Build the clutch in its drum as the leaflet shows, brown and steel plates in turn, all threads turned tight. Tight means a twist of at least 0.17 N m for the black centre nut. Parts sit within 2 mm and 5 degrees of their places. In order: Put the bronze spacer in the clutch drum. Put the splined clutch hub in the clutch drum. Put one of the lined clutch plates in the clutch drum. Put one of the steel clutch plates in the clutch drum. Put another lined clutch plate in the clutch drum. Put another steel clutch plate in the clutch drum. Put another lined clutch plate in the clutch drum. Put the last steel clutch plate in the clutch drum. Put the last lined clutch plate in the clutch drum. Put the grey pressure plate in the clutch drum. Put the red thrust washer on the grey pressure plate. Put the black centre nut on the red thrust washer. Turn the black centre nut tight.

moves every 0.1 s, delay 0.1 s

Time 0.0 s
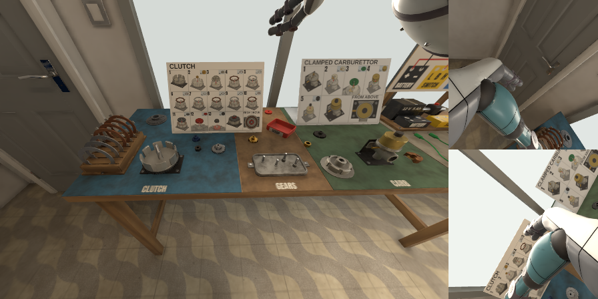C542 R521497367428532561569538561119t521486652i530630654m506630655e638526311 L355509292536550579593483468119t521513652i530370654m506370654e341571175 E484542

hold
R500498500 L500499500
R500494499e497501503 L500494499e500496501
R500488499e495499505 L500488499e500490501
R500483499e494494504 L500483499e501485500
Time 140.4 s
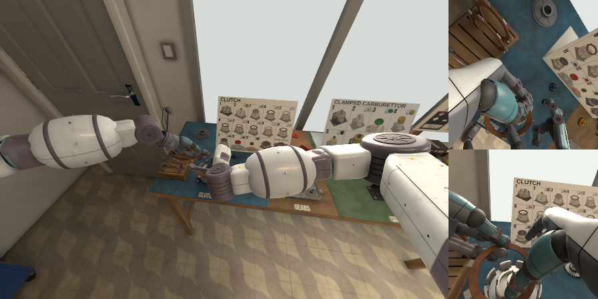C546 R488631361469583546543470585070t524496655i522618654m509554593e606574313 L476624366591541492533419452000t525441650i532436654m504435654e346560287 E506546

Rt497499498i500493500
Rt497502499i500494500 Lm502513493
Rt497503499i500494500 Lt501479489
Rt497504500i500494500 Lt503480490i495517492m501507497
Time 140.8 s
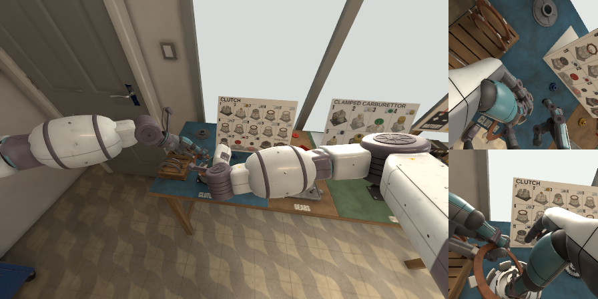C546 R488631361469583546544470585061t524500654i522610654m509554593e606574313 L476624366591541492533419452000t522439649i534438654m506439652e346560287 E506546

Rt497504500i499494500
Rt498505500i500494500
Ri500495500 Lt503485493i495515493m501506497
Rt499503499i500495500 Lt502491496i495511495m501504498
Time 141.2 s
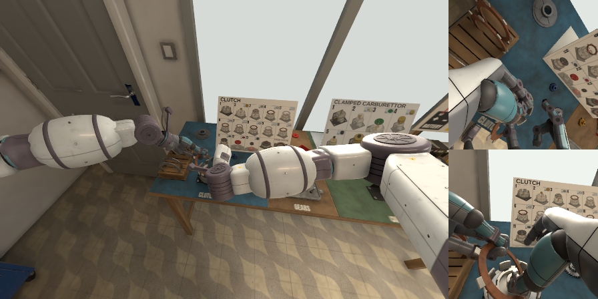C546 R488632361469583546543470585051t523507654i521603654m509554593e606574313 L475624366591541492533419452000t521439649i534437654m506439653e346560287 E506546

Rt499504500i500495500 Lt502497499i495508497m500502499
Rt499505500i500495500
Rt500506500i500495500
Rt500505500i500495500 Lt503494498i498512495m501503499
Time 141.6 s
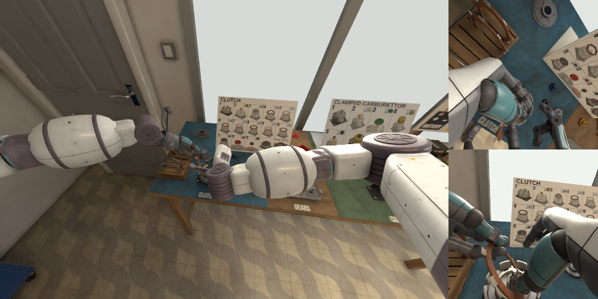C546 R488632361469583546543470585043t521512653i521596654m509554593e606574313 L475624366591541492533419452000t520440649i531434655m505438653e346560287 E506546

Rt500505500i500495500 Lt504491497i498514494m501504498
Rt500505500i501496500 Lt504488495i498517493m501505498
Rt500505500i501496500 Lt504487494m501505497
Rt500504500i500496500 Lt504488495
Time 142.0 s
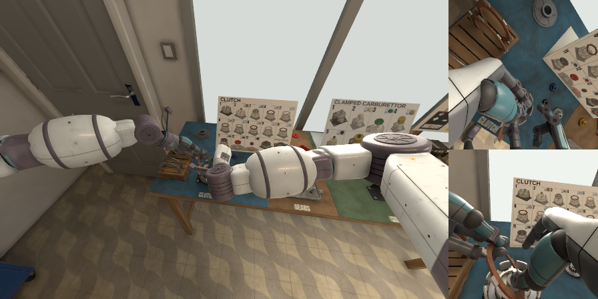C546 R488632361469583546543470585034t521518653i522591655m509554593e606574313 L475624366591541492533419452000t520439649i532434655m505438653e346560287 E506546

Rt500504500i500496500
Rt500505500i500496500 Lt504487494i497517492m501506497
Rt500505500i500496500
Rt500505500i500496500 Lt504486494
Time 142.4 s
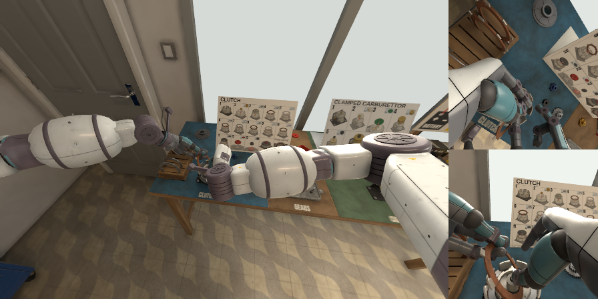C546 R488631361469583546543470585026t521523653i522586655m509554593e606574313 L475624366591541492533419452000t520439649i532435655m506438653e346560287 E506546

Rt500505500i500496500 Lt504484493i496518492m501507497
Rt500505500i501496500 Lt504483492
Rt500505500i501496500 Lt505485493
Rt500505500i501496500 Lt506482491i500522490m501508495
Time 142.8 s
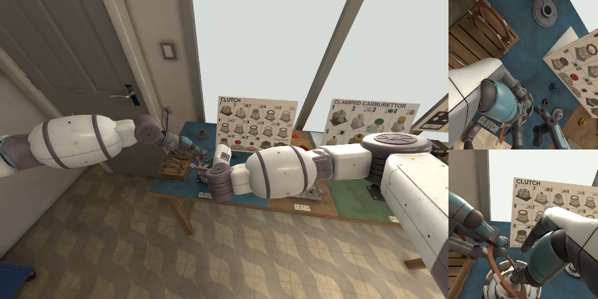C546 R488632361469583546543470585018t521529653i523581655m509554593e606574313 L475624366591542492533419452000t518439649i529434655m505438654e346560287 E506546

Rt500505500i500496500 Lt507481491m501509495
Rt500505500i500496500 Lt507485494i501519492m501507497
Rt500505500i500496500 Lt508483492i502521491m502508496
Rt500505500i501496500 Lt507485493i501520491m502507496
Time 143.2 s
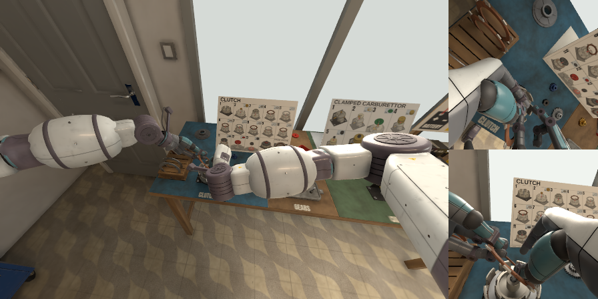C546 R488631361469583546543470585010t522535653i524576655m509554593e606574313 L475624366591542492533419452000t517439649i527434655m504437654e346560287 E506546

Rt500506500i501496500 Lt506487494i499518492
Rt500506499i501496500 Lt507483492i500520491m502508496
Rt500505500i500496500 Lt508479490i502523489m502510495
Rt500505500i500496500
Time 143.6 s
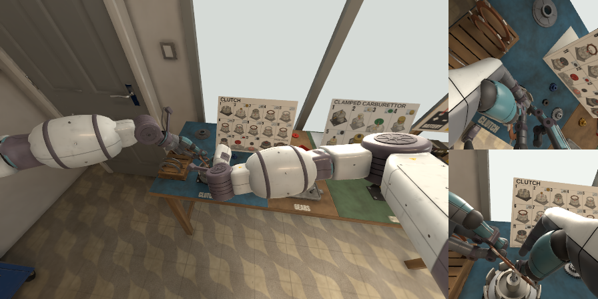C546 R488631361469583546543470585001t522541653i525572655m509554593e606574313 L475624366591542492533419452000t517439649i528434655m505437654e346560287 E506546

Ri500496500
Rt500505500i501495500
Rt499505500i500497500
Rt499505500i500498500
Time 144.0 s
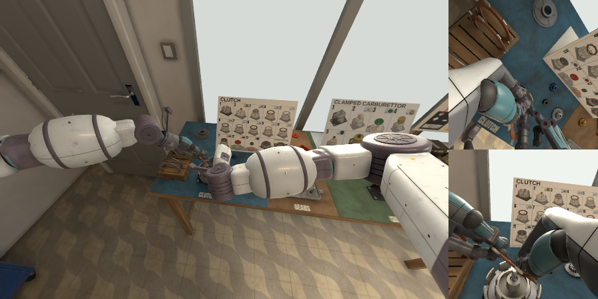C546 R488631361469583546543470585000t522547653i525567655m509554593e606574313 L475624366591542492533419452000t517439649i528435655m505437654e346560287 E506546

Rt500503499i500496499
Rt501508497i502491497m500500497
Rt501503499i501496499m500499496
Rt501505499i501496499m500500496
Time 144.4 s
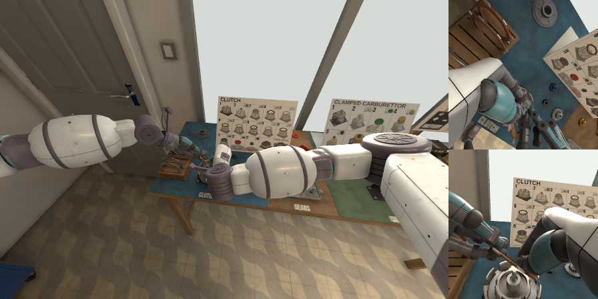C546 R488632361469583546543470585000t521549653i525565655m509554592e606574313 L475624366591542492533419452000t517439649i528435655m505437654e346560287 E506546

Rt500499500i499502500
Rt499476504i497525504m500500501
Rt499453502i496548502m500500504
Rt500447498i497552499m500500504
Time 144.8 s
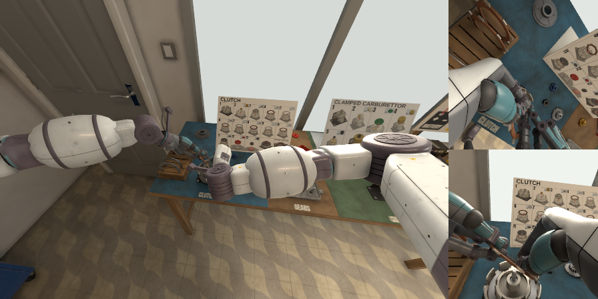C546 R488632361469583546543470585000t521543655i524569656m509554589e606574313 L475624366591542492533419452000t517439649i528435655m505437654e346560287 E506546

Rt501448494i499538495
Rt501465491 Li500522490
R501495496t499475492
R505487491t496483493e506492499 Lt507481492i499521491m502510495
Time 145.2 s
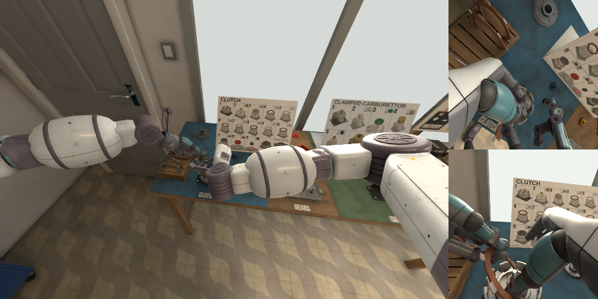C546 R488631361469583546544470585077t526490653i522622655m509554592e606574313 L476624365591541491533419452000t518439649i530435655m505436654e346560287 E506546

R507483488t493488495e509489499 Lt506480490i496520490m502510494
R507484487t491490495i500503499e509490498
R505490490t491491496 Lm501510495
Rt488490495 Lt506479489i496518491
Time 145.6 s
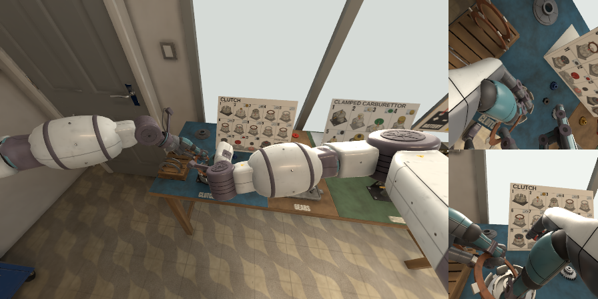C546 R490625359469583547545470584082t529486652i522624655m509554593e608571313 L476624365591541491533418452000t519439650i533438654m506438653e346560287 E506546

Rt486489494
Rt486489494
Rt486489494 Li499519491
R501496496t486489494 L497494504
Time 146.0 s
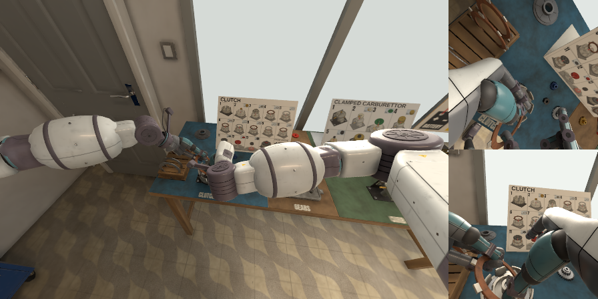C546 R491624358469583547545469584080t525489653i522624655m509554593e608570312 L476624365591541491532418452000t516441650i528438654m505439653e346560287 E506546

R501488496 L497486504
R501481497t487488494e505486501 L497479505
R500479498e505483502 L497476505
R500479498t487487494e504484501 L496477504
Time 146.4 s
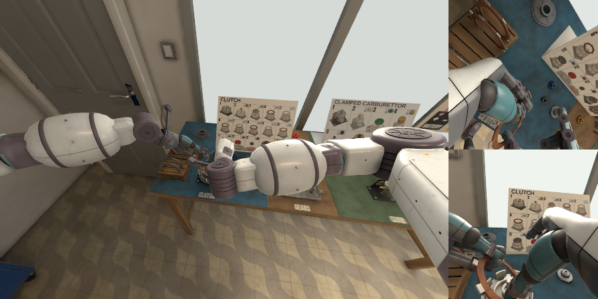C546 R491619358469583547545469584078t522490653i522624655m509554593e609568313 L476619365591541492532418452000t518440650i532441653m505440653e346559287 E506546

R500479498e505485500 L497476504
R501478498e505485500 L497477504
R501479498e505485501 L497477504
R500480498t490487494e504486501 L497478505
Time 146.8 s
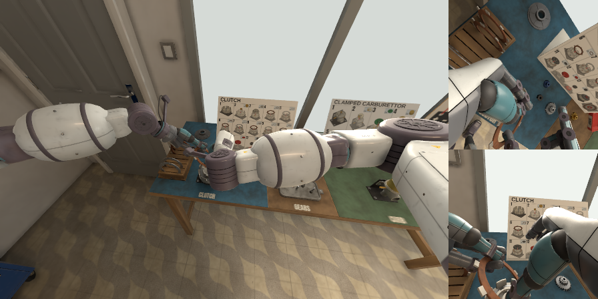C546 R490611359469583547545469584079t520489653i522624655m509554593e609563314 L476611365591541492533418452000t518440650i532441653m505440653e345556287 E506546

R500483498t491488494e504488500 L496481504
R499488499 L497486504
R499494502
R498497505t492489495
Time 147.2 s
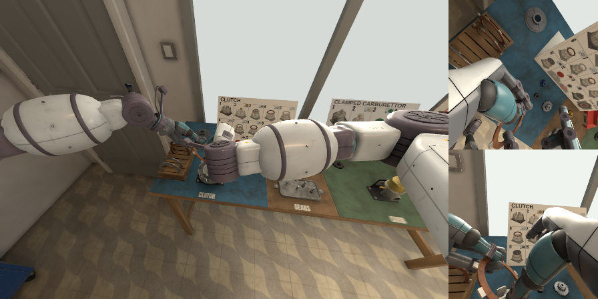C546 R490604360469583547545469584080t519488652i522624655m509554593e609559315 L476604365591541492533419452000t518440650i532441653m505439653e345554287 E506546

R498498506t493492496
R500495506t494495497
R504491505t496498499
R509487504t498500500e510489495 L498499501
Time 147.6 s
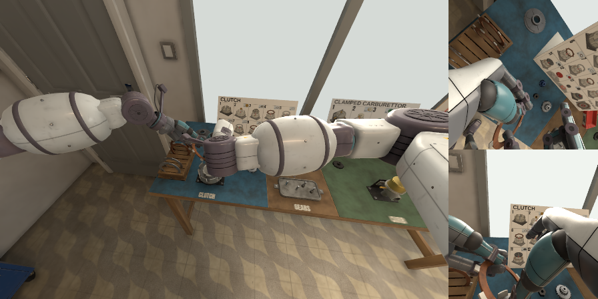C546 R489602362469583546544470584085t514483649i522624655m509554593e609558315 L476603365591541492533419452000t518440649i532441653m505440653e345554286 E506546

R511485503t499502501e512486494 Lt507478490i496516492
R515485502t500503501e516487492
R520487499t501503501e521489488
R526489497t499502500e527491484
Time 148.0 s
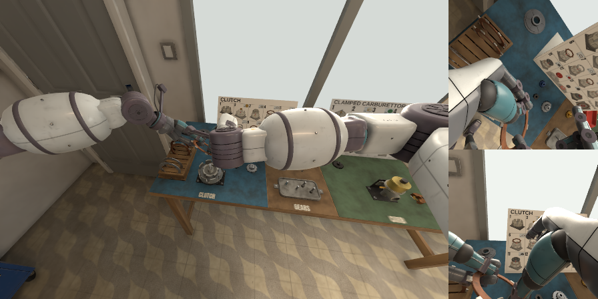C546 R494597364469583546544469585082t516487651i522624655m509554592e613553313 L475603366591541492533419452000t519439650i532440653m505439654e345554287 E506546

R532488495t498499499e532490479
R532492493t493496498e533492477 Li496517492
R528492492t488492497e530491477 Lt507476489
R521493493t483490497e524491481
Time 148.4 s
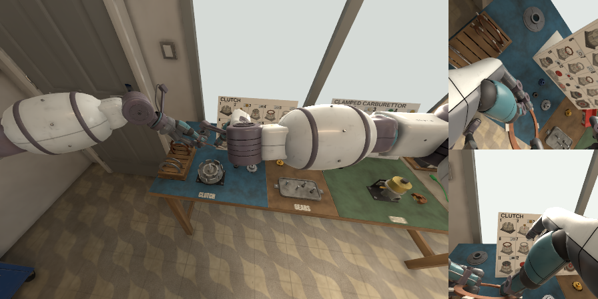C546 R504593363469582548546469583071t535497654i522624655m509554593e623551307 L477602365591541491532418452000t518441651i532441653m505441653e345554287 E506546

Rt477490497
Rt475489497 Lt507473487i497516492
hold
R507496496t473490497
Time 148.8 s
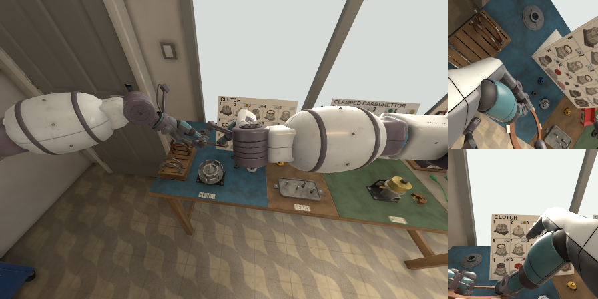C546 R508592363471582550548468581073t542496653i522624655m509554593e625551305 L478602364591540491532418452000t518443651i531441653m505441653e345554288 E506546

Rt473492497
Rt472494498
Rt472496499
Rt471497499
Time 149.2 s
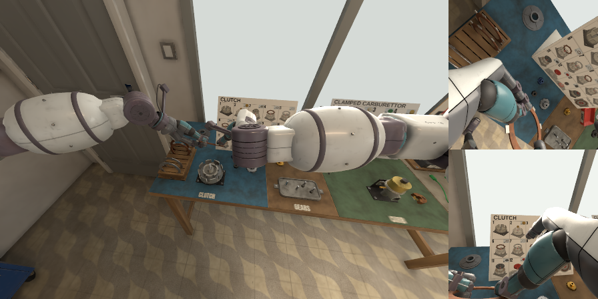C546 R508592363471582550549467581074t541495652i522624654m509554593e625551305 L478602364591540491532418452000t517443651i530441653m505441654e345554288 E506546

Rt471498499
Rt471499499
Rt471500499
Rt470500499
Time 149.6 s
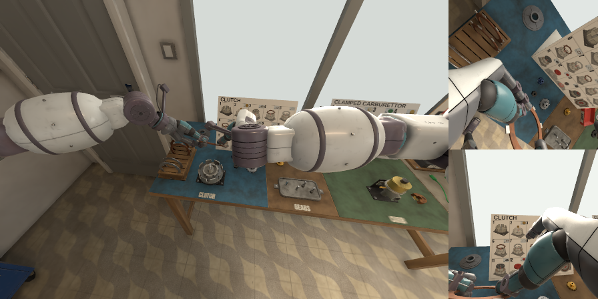C546 R508592363471582550549467581071t541498653i522624654m509554593e625551305 L478602364591540491532418452000t518443651i530441653m505441654e345554288 E506546

Rt470499499
Rt469499499
Rt468499498
Rt467498498
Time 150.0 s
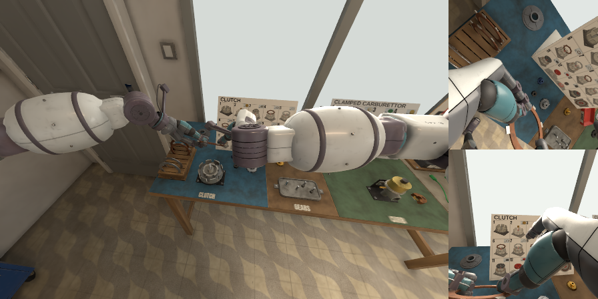C546 R508592363471582550549468581068t539500654i522624654m509554593e625551305 L479602364591540491532418452000t518443651i530441653m505441654e345554288 E506546

Rt466498497
Rt465498497
Rt465499497
Rt464499497
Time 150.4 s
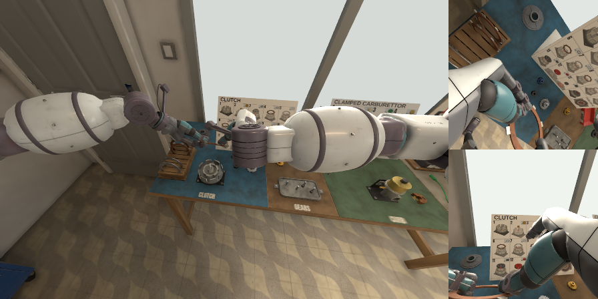C546 R507592363471581550549468581068t537501654i522624654m509554593e625551305 L479602364591540491532418452000t518443651i530441653m505441654e346554288 E506546

Rt463499496
Rt462499496
Rt461500495
Rt461500495
